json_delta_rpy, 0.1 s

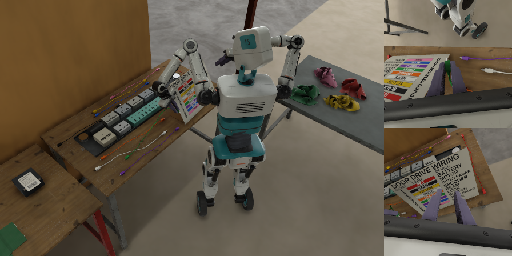R 375 82 363, 40 49 -78, 34 -86 -37, 31. L 160 394 171, 14 -44 -89, -73 56 -39, 14. Base. Camera -1269 583 1496, 68 -14 -72, -16 -99 5

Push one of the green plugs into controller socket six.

{"left": {"position": {"x": 2.6, "y": 6.0, "z": 9.0}, "rotation": {"roll": 3.1, "pitch": -3.2, "yaw": -7.4}, "grip": 0.00}}
